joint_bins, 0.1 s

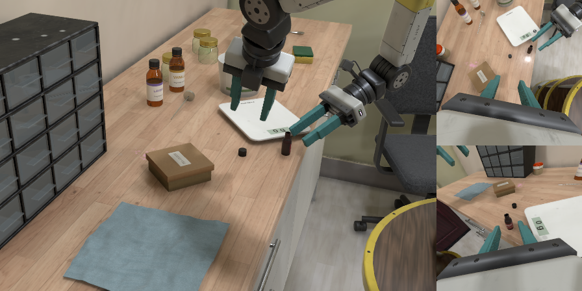R joints 32 26 -23 132 77 67 17, 473 -298 44, 63 59 -50, 68 -73 0, 46. L joints -3 15 22 109 7 41 107, 546 -82 190, 18 -42 -89, -98 -2 -19, 48. Camera 322 807 602, 27 -84 -48, -94 -33 4

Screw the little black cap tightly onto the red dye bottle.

128 128 128 128 128 128 128 106 112 141 122 113 111 138 144 93
